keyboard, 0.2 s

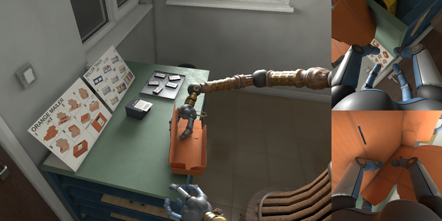R 52 929 824, -36 52 -78, -77 -64 -7, 39, tips 0 -27 177, 31 0 179, 0 32 179, -32 2 179. L 26 882 455, -59 40 71, 33 91 -24, 59, tips 0 40 179, 40 0 179, -1 -39 178, -39 0 179. Base. Camera 1783, -1 67 74, 100 2 0

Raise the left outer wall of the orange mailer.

R> z5 L> d18 f10 s6 k2 e2 l2
